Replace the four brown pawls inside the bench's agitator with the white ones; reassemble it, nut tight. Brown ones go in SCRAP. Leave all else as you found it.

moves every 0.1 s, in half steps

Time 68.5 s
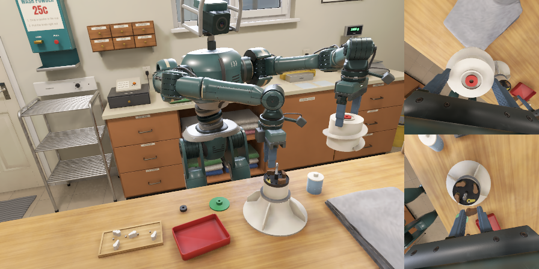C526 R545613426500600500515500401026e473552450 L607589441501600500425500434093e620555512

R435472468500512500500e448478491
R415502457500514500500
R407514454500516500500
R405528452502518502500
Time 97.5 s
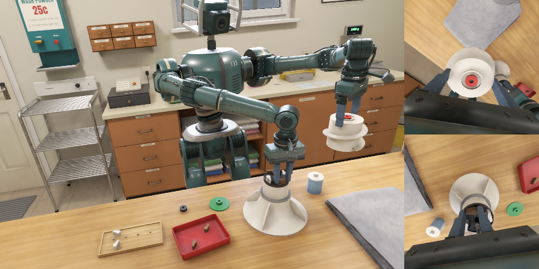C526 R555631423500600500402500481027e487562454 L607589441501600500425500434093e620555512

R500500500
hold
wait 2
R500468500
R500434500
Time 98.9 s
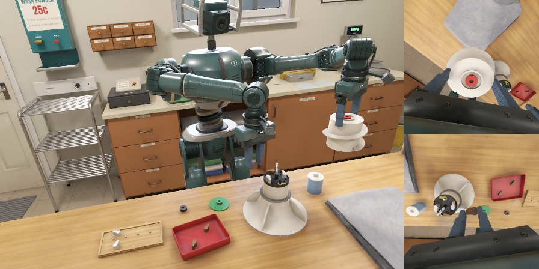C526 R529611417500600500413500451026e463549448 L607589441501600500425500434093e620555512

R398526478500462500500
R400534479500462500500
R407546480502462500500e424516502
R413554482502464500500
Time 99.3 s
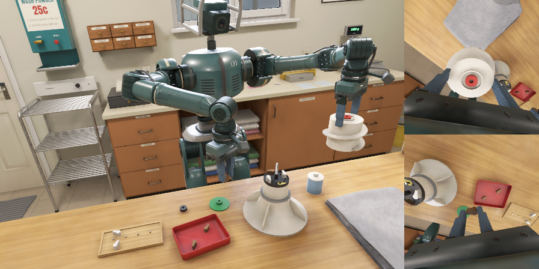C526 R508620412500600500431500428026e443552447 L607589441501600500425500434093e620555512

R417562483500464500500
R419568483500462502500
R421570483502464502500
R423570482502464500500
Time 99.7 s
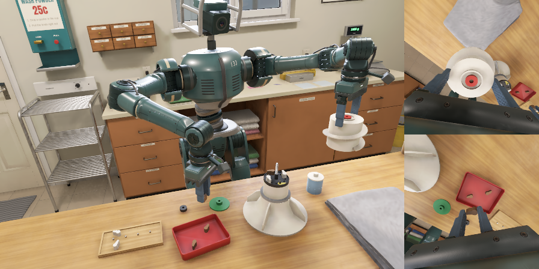C526 R490634408500600501453500412026e431559449 L607589441501600500425500434093e620555512

R423570484500464500500
R429570485500468500500
R454566490500480500500
R481558496500490500500
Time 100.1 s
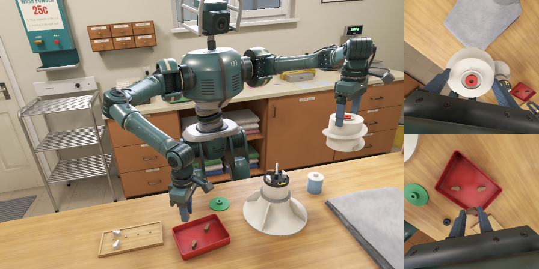C526 R478649406500600500471500404026e424567451 L606589441501600500425500434093e620555512

R496534499
R500510500
hold
hold
hold
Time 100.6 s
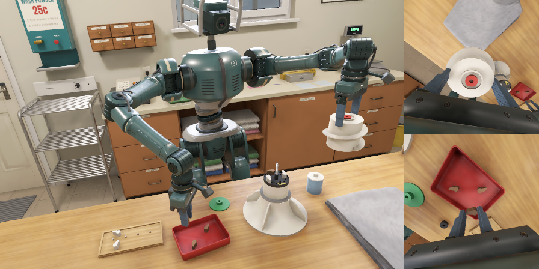C526 R477652406500600500472500404026e424569451 L607589441501600500425500434093e620555512

R502526498
R501552496
R501558496
R501550496e520516495
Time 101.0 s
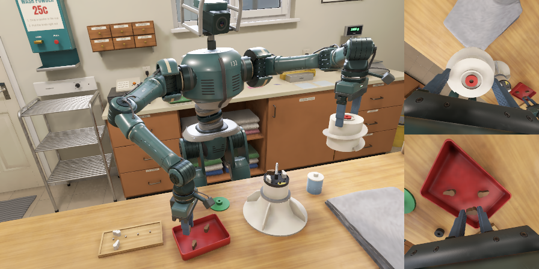C526 R478662405500600501472501404026e427573450 L607589441501600500425500434093e620555512

R502538500e516514496
R502524500
R498514500
hold
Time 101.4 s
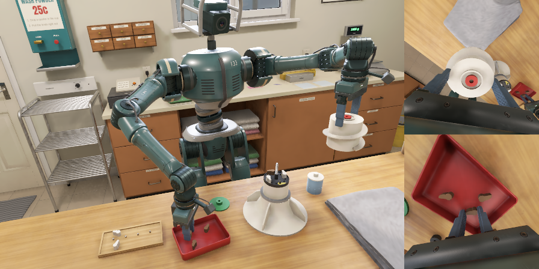C526 R478666405500600500472500404026e429575449 L607589441501600500425500434093e620555512

hold
hold
R498506500500500500510
hold
R500502500
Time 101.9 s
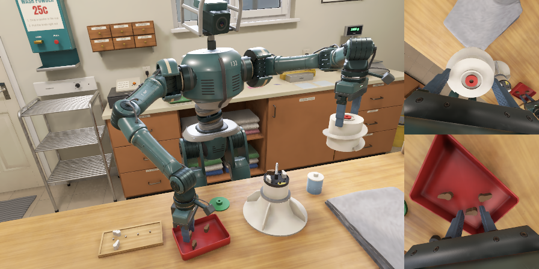C526 R478667405500600501472500404036e429576450 L607589441501600500425500434093e620555512

hold
R500480500
R500450500
R496424499
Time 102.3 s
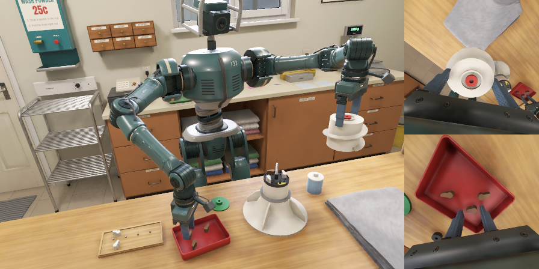C526 R478664405500600500472500404036e428573450 L607589441501600500425500434093e620555512

R490412499
R465428497
R430462491
R405488487
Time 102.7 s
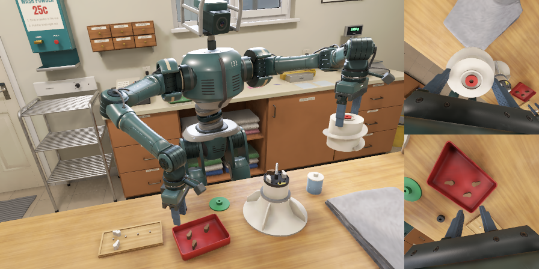C526 R470648404500600500472500404036e419567453 L607589441501600500425500434093e620555512

R395498486
R393500484e447500529
R393504484e453500529
R391504485500500500500e461502525
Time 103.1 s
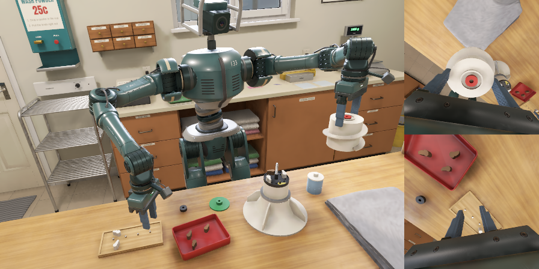C526 R447648400500600500472500404036e408567460 L607589441501600500425500434093e620554512

R391502485e467502525
R397506486
R401518487500500500500
R424534490
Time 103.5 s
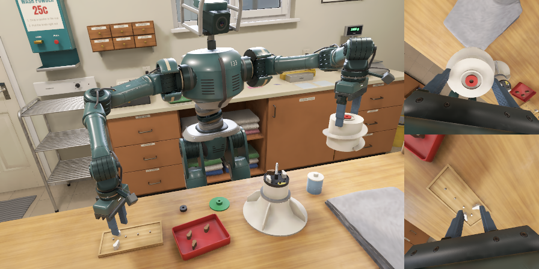C526 R424650397500600500472500404036e402568464 L607589441501600500425500434093e620554512

R457548494
R485544496
R496522499
hold
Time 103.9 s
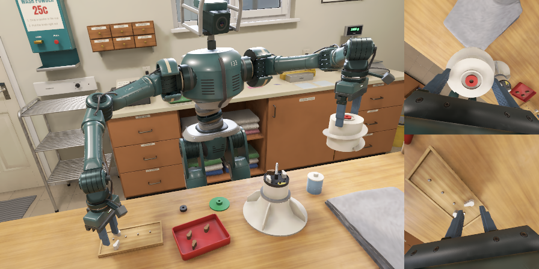C526 R418658396500600500472500404036e403572463 L607589441501600500425500434093e620554512

hold
hold
R512518502500512500500
R521532503500522500500
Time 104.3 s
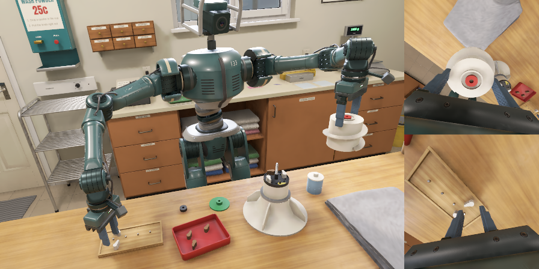C526 R419659396500600500469500405036e404573463 L607589441501600500425500434093e620554512

R516524502500516500500
hold
hold
hold
hold
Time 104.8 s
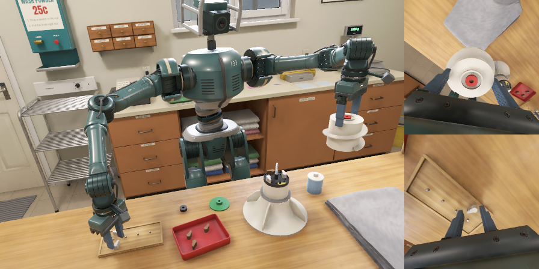C526 R421662396500600500462500408036e405574462 L607589441501600500425500434093e620554512

R498512500500502500500
R498520500500504500497
R500516500
R500504500500500500497
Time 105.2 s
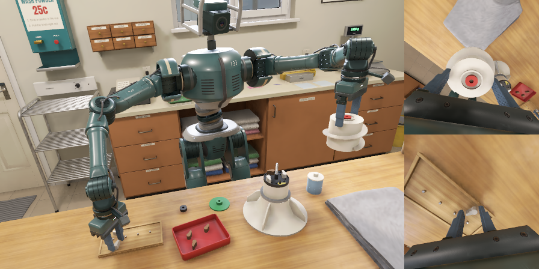C526 R421665396500600500460500408033e406575462 L607589441501600500425500434093e620554512

hold
R500500500500500500497
R500500500
R500500500500500500497
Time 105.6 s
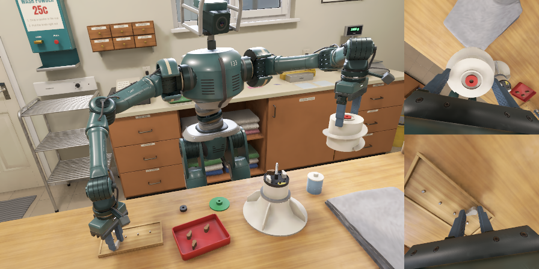C526 R421665396500600500460500408027e406575462 L607589441501600500425500434093e620554512

hold
R500500500500500500497
hold
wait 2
R500494500
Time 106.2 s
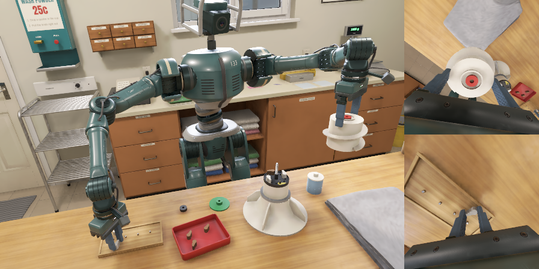C526 R421665396500600500460500408025e406575462 L607589441501600500425500434093e620554512

R500466500
R502434500
R508412503500502500500
R521408505500506500500e480458513
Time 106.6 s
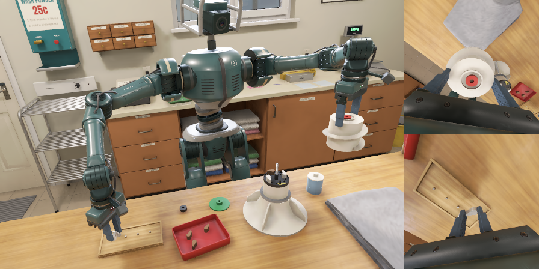C526 R421652396500600500460500408025e402570464 L607589441501600500425500434093e620554512

R552426511500514500500e495464505
R583452517500522500500
R599468519500526502500
R605472518500528502500
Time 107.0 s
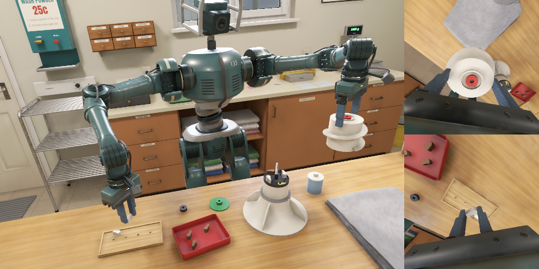C526 R437640400500600500447499415025e403564464 L607589441501600500425500434093e620555512

R606472520500528500500
R606474520500530500500
R606472520500530500500e546480469
R606472520500528500500e552478469
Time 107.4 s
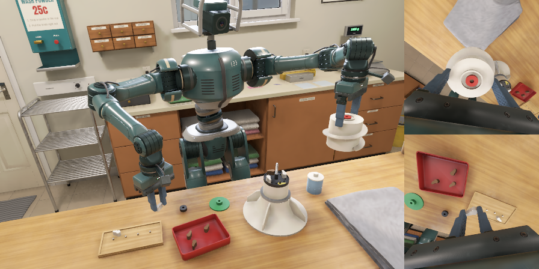C526 R460634404499600500430499429025e411561458 L607589441501600500425500434093e620555512

R606472520500528500500e556478470
R606472520500528500500
R606472520500528500500
R606472520500528498500
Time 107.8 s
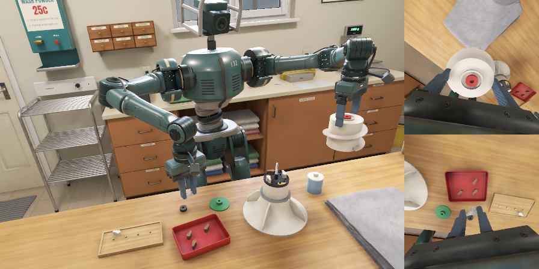C526 R484628409499600500417500445025e424557452 L607589441501600500425500434093e620555512

R605472518498530498500
R606472520498530500500
R606472520500528500500
R606472520500528500500
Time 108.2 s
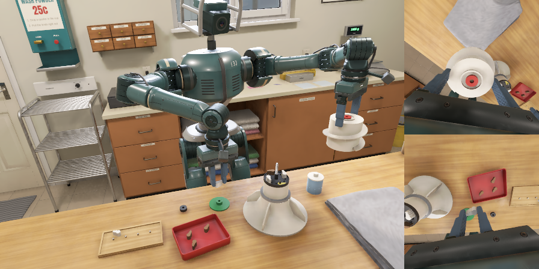C526 R507622413500600500407500464025e441554447 L607589441501600500425500434093e620555512

R606474520500528500500
R606472520500528500500e595486501
R606472522500528500500e596484509
R606472520498528500500
